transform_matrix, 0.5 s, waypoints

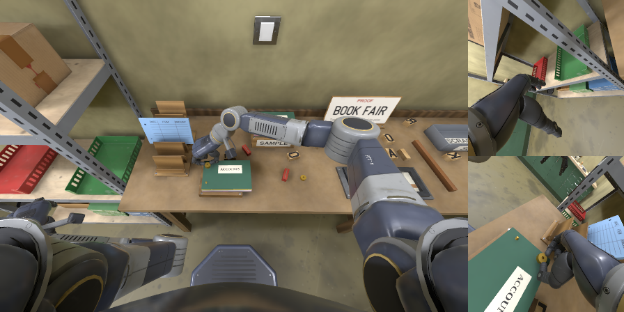R 452 107 56, -1 0 -100, -16 99 0, 8, tips 18 28 108, 18 57 109, 7 45 63, -10 42 56, -22 42 51. L 227 543 85, -7 34 -94, -85 -51 -13, 96, tips 15 12 123, 21 -106 124, 4 -106 125, -13 -107 122, -28 -104 102. Base. Head 0 56. Camera 104 0 628, 56 0 -83, 0 -100 0
right matrix: -0.987 -0.162 -0.007 0.452 -0.162 0.987 -0.002 0.107 0.007 -0.001 -1.000 0.056; gripper: 0.008; thumb: 0.018 0.028 0.108; index: 0.018 0.057 0.109; middle: 0.007 0.045 0.063; ring: -0.010 0.042 0.056; little: -0.022 0.042 0.051
left matrix: 0.524 -0.849 -0.065 0.227 -0.788 -0.512 0.340 0.543 -0.322 -0.127 -0.938 0.085; gripper: 0.096; thumb: 0.015 0.012 0.123; index: 0.021 -0.106 0.124; middle: 0.004 -0.106 0.125; ring: -0.013 -0.107 0.122; little: -0.028 -0.104 0.102
base: 0.000 0.000 0.000
head: 0.001 0.977

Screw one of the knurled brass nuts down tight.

right matrix: -0.987 -0.162 -0.007 0.450 -0.162 0.987 -0.001 0.109 0.007 0.000 -1.000 0.054; gripper: 0.013; thumb: 0.012 0.026 0.108; index: 0.024 0.061 0.109; middle: 0.007 0.044 0.067; ring: -0.010 0.041 0.060; little: -0.021 0.041 0.054
left matrix: 0.524 -0.849 -0.065 0.227 -0.789 -0.513 0.340 0.543 -0.322 -0.127 -0.938 0.085
